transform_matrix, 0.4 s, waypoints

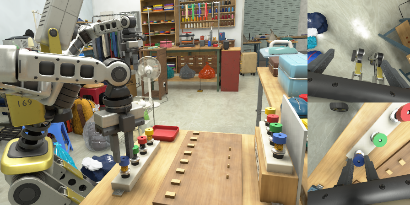R 164 -450 82, 0 0 -100, 97 24 0, 25. L 404 199 212, 0 0 -100, 0 -100 0, 110. Base. Camera 32 -1014 377, 35 89 -27, 92 -38 -6
right matrix: -0.240 0.971 -0.001 0.164 0.971 0.240 0.002 -0.450 0.002 0.000 -1.000 0.082; gripper: 0.025
left matrix: 1.000 0.001 -0.001 0.404 0.001 -1.000 -0.001 0.199 -0.001 0.001 -1.000 0.212; gripper: 0.110
base: 0.000 0.000 0.000

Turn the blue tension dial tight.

right matrix: 0.619 0.785 0.001 0.165 0.785 -0.619 0.000 -0.451 0.000 0.000 -1.000 0.082; gripper: 0.000
left matrix: 1.000 0.000 -0.001 0.404 0.000 -1.000 -0.001 0.199 -0.001 0.001 -1.000 0.213
base: 0.000 0.000 -0.001
